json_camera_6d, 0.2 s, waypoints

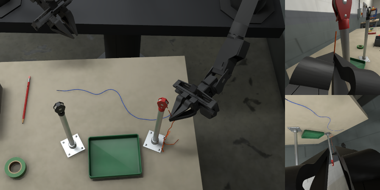R -213 -188 1196, 66 72 20, 60 -67 42, 14. L 82 64 1056, -71 65 -25, -62 -43 65, 0. Camera 1178, 4 -45 -89
{"right": {"position": [-0.213, -0.188, 1.196], "rotation": [-0.443, 0.158, 0.882, 0.605, -0.674, 0.424], "gripper": 0.014}, "left": {"position": [0.082, 0.064, 1.056], "rotation": [-0.317, -0.626, -0.712, -0.623, -0.428, 0.654], "gripper": 0.000}}

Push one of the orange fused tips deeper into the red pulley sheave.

{"right": {"position": [-0.213, -0.188, 1.196], "rotation": [-0.444, 0.156, 0.882, 0.605, -0.674, 0.424], "gripper": 0.014}, "left": {"position": [0.083, 0.064, 1.056], "rotation": [-0.318, -0.626, -0.712, -0.624, -0.427, 0.654], "gripper": 0.000}}
